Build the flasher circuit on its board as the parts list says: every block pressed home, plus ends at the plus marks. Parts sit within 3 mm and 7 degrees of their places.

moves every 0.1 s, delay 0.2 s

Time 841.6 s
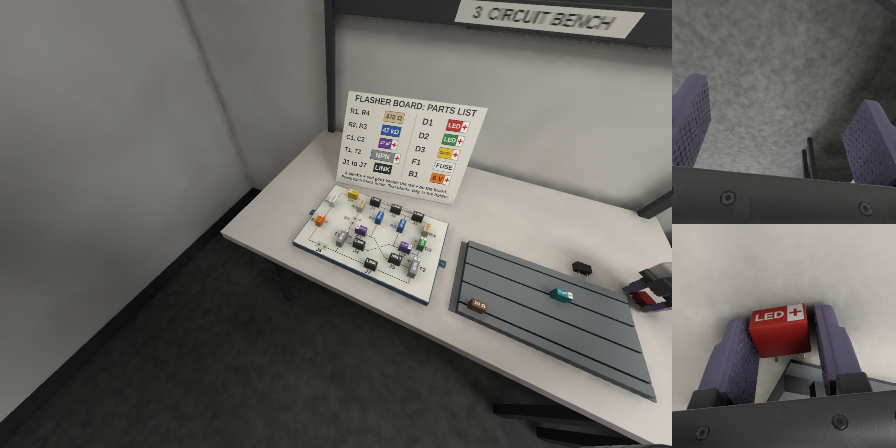C552 R692643301500600500506500400042e660569231 L359576265500600501542500591094e369551187 E475552

R500497500
R500492500
R500482500
R500468500e500495492
R500466500500500500513
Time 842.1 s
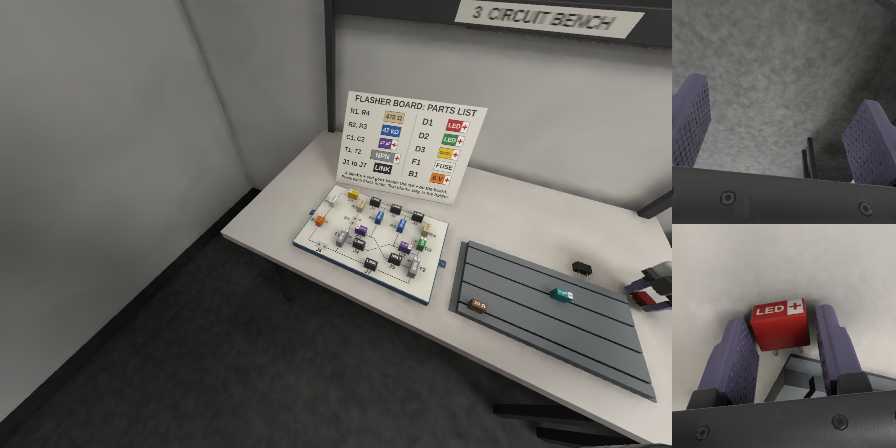C552 R692639301500600500506500400042e660568230 L359576265500600501542500591094e369551187 E475552

R500477500
R500494500
R500506500
R500510499
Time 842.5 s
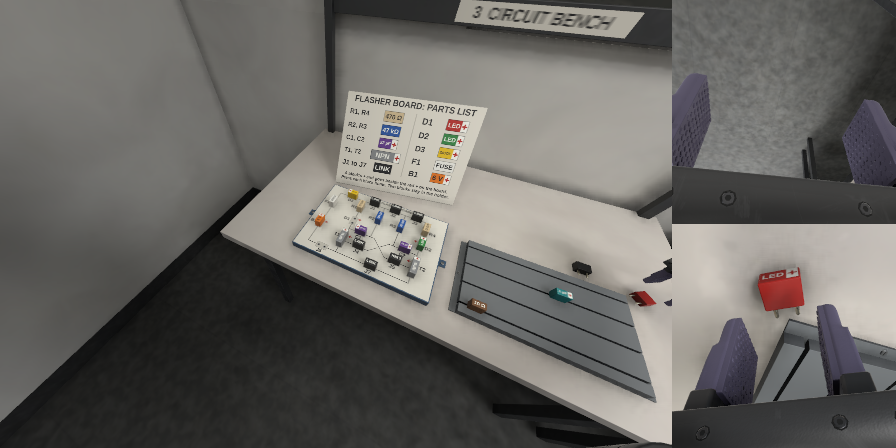C552 R692630301500600500506500400053e660566228 L359576265500600501542500591094e369551187 E475552

R500507500
hold
hold
hold
